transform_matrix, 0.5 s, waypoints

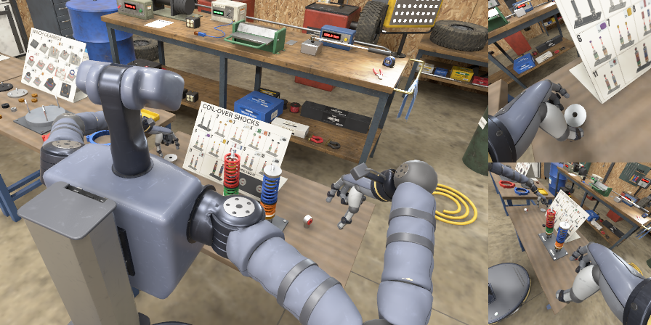R 263 -400 1123, -16 29 -94, 87 50 0, 48, tips 15 4 124, 15 90 125, 6 44 74, -10 40 66, -22 39 60. L 653 346 815, -11 -33 -94, -94 34 0, 49, tips 15 -3 124, 15 -91 125, 6 -43 74, -10 -40 66, -21 -39 59. Base. Camera -372 -400 1687, 75 29 -60, 39 -92 5
right matrix: -0.472 0.867 -0.159 0.263 0.819 0.498 0.286 -0.400 0.327 0.004 -0.945 1.123; gripper: 0.048; thumb: 0.015 0.004 0.124; index: 0.015 0.090 0.125; middle: 0.006 0.044 0.074; ring: -0.010 0.040 0.066; little: -0.022 0.039 0.060
left matrix: -0.316 -0.942 -0.113 0.653 -0.884 0.335 -0.326 0.346 0.345 -0.003 -0.939 0.815; gripper: 0.049; thumb: 0.015 -0.003 0.124; index: 0.015 -0.091 0.125; middle: 0.006 -0.043 0.074; ring: -0.010 -0.040 0.066; little: -0.021 -0.039 0.059
base: 0.000 0.000 0.000

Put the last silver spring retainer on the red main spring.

right matrix: -0.473 0.865 -0.165 0.261 0.818 0.501 0.284 -0.401 0.328 -0.001 -0.945 1.122; middle: 0.006 0.043 0.074; little: -0.021 0.039 0.059
left matrix: -0.316 -0.942 -0.110 0.653 -0.885 0.334 -0.325 0.346 0.343 -0.006 -0.939 0.799; middle: 0.006 -0.044 0.073
